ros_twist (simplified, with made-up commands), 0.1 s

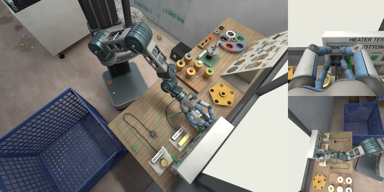R 789 253 163, 93 33 -15, 14 -70 -70, 43, tips 0 -29 158, 29 0 157, 0 32 158, -32 0 158. Base. Camera 798 -79 834, -36 14 -92, 41 91 -2

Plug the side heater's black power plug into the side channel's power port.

twist: {linear: {x: 0.000, y: 0.000, z: 0.000}, angular: {x: 0.00, y: 0.00, z: 0.00}}
gripper: {position: 0.020}
thumb: {thumb_x: 0.000, thumb_y: -0.110, thumb_z: 0.000}
index: {index_x: 0.110, index_y: 0.000, index_z: 0.000}
middle: {middle_x: 0.000, middle_y: 0.100, middle_z: 0.040}
ring: {ring_x: -0.100, ring_y: 0.000, ring_z: 0.040}
cmd_vel: {linear: {x: 0.000, y: 0.000}, angular: {z: 0.00}}
